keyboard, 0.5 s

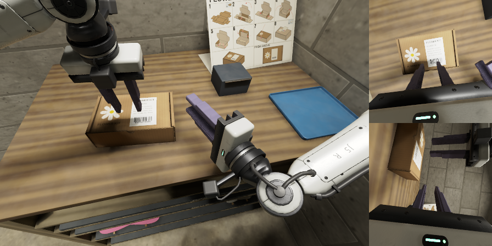R 19 295 307, -50 6 86, -1 -100 7, 28. L -145 302 310, -2 98 21, 100 0 8, 41. Base. Head -3 50. Camera 1263, 0 77 64, 100 0 0

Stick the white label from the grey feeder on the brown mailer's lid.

R> r1 z32 L> a77 r58 s19 z29
